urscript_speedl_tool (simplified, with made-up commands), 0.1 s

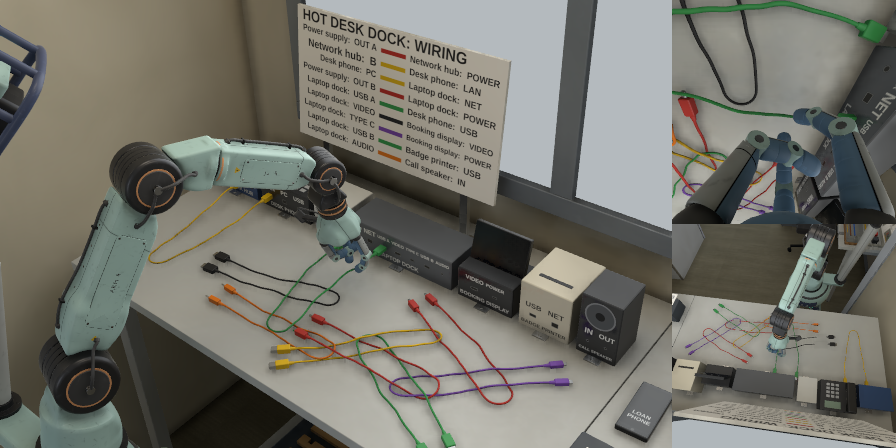R -48 1117 1420, 15 98 9, 85 -17 49, 31, tips 0 29 102, 18 10 147, -18 11 146. Base. Camera 1179, -4 58 81, 100 7 0

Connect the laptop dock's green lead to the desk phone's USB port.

speedl(in_tool([0.205, 0.085, -0.098, 0.18, 0.08, -0.58]), a=5)
rq_move(201)
set_thumb([0.000, 0.000, 0.000])
set_index([0.000, 0.000, 0.000])
set_middle([0.000, 0.000, 0.000])
set_base([0.000, 0.000, 0.00])
